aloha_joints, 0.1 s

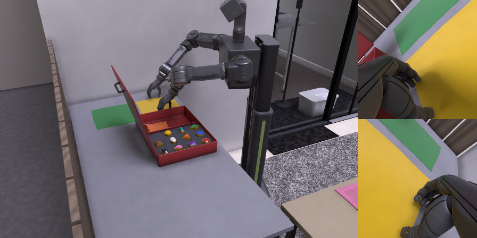R joints 84 62 -118 99 49 -25 47, 531 -291 27, 1 0 -100, 95 31 1, 46, tips 12 10 104, 17 69 105, 3 69 105, -11 69 102, -24 71 91. L joints 85 -6 -120 89 51 -81 128, 465 -79 29, 1 1 -100, -95 -32 -1, 46, tips 13 -10 105, 17 -69 106, 3 -68 105, -11 -69 103, -23 -71 91. Torso joints 733. Base. Camera 457 1612 951, -4 -86 -51, -100 6 -2
[1.477, -0.098, -2.098, 1.552, 0.888, -1.410, 2.228, 0.57, 0.013, -0.010, 0.105, 0.017, -0.069, 0.106, 0.003, -0.068, 0.105, -0.011, -0.069, 0.103, -0.023, -0.071, 0.091, 1.469, 1.076, -2.066, 1.722, 0.852, -0.445, 0.828, 0.57, 0.012, 0.010, 0.104, 0.017, 0.069, 0.105, 0.003, 0.069, 0.105, -0.011, 0.069, 0.102, -0.024, 0.071, 0.091, 0.733, 0.000, 0.000, 0.000]

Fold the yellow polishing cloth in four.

[1.431, -0.099, -2.100, 1.522, 0.848, -1.407, 2.224, 0.57, 0.013, -0.010, 0.105, 0.017, -0.069, 0.106, 0.003, -0.068, 0.105, -0.011, -0.069, 0.103, -0.023, -0.071, 0.091, 1.433, 1.062, -2.057, 1.698, 0.815, -0.427, 0.855, 0.57, 0.012, 0.010, 0.104, 0.017, 0.069, 0.105, 0.003, 0.069, 0.105, -0.011, 0.069, 0.102, -0.024, 0.071, 0.091, 0.734, 0.000, 0.000, 0.000]
